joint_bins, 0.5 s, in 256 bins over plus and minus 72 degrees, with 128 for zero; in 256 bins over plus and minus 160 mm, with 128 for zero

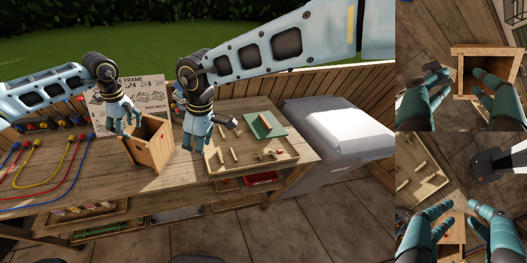R joints 144 -3 -133 96 -28 60 75, 409 23 299, 0 0 -100, -95 30 0, 24, tips 18 -20 131, 19 20 131, -19 20 131, -19 -20 131. L joints 100 57 -96 96 -84 92 21, 498 283 256, -1 0 -100, 95 -31 -1, 40, tips 19 28 131, 19 -28 131, -19 -28 131, -19 28 131. Torso joints 812. Base. Head 4 47. Camera 133 8 652, 68 5 -73, 7 -100 0

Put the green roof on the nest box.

128 128 128 128 128 128 128 55 128 128 128 128 128 128 128 128 128 128 128 128 128 128 129 128 128 129 128 91 128 128 128 128 128 128 128 128 128 128 128 128 128 128 128 128 128 128
